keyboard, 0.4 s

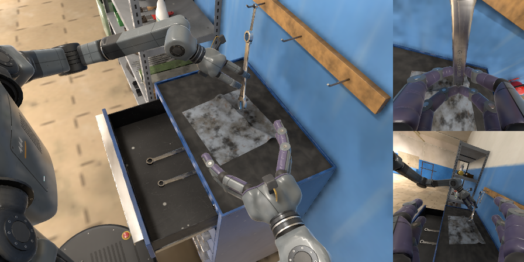R 107 558 389, -30 7 95, 91 -28 31, 151, tips 22 -87 176, 22 87 176, -22 87 176, -22 -87 176. L 153 722 801, 80 60 3, 33 -40 -85, 19, tips 22 19 175, 22 -19 175, -22 -7 171, -22 8 171. Camera 1091, 0 79 62, 100 0 0

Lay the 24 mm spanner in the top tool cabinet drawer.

L> a64 r2 s6 k14 e2 j6 x15
